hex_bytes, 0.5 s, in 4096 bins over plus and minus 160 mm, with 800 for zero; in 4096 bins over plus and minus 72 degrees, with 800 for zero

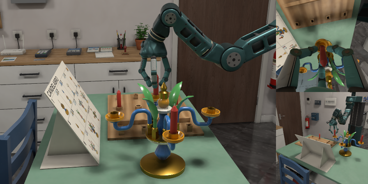R 57 335 1071, 4 99 -16, 82 -13 -56, 31, tips 0 -22 152, 20 12 152, -23 13 151. Base. Camera 571, 0 32 95, 100 1 0

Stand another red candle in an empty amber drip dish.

84C8125337F1824807BA78008008007F87F08088427DB7FF800800800
